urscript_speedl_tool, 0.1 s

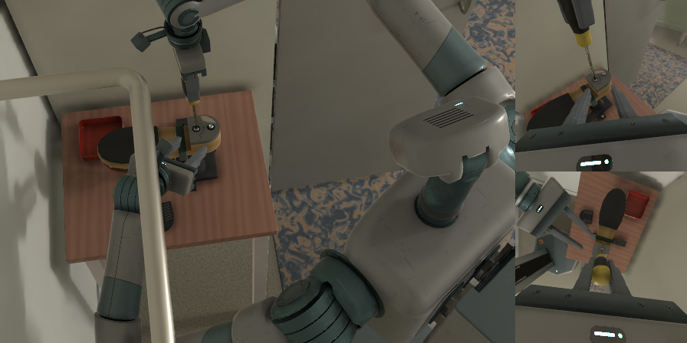R -127 1239 852, 0 100 -1, -29 1 96, 31. L -138 1368 784, 30 60 74, 93 0 -38, 50. Base. Camera 1586, 1 88 47, 100 -1 0

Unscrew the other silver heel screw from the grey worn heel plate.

speedl(in_tool([-0.003, 0.011, 0.005, 0.00, 0.02, 2.07]), a=5) # right
rq_move(255) # right
speedl(in_tool([0.000, 0.000, 0.000, 0.00, 0.00, 0.00]), a=5) # left
rq_move(155) # left
set_base([0.000, 0.000, 0.00])
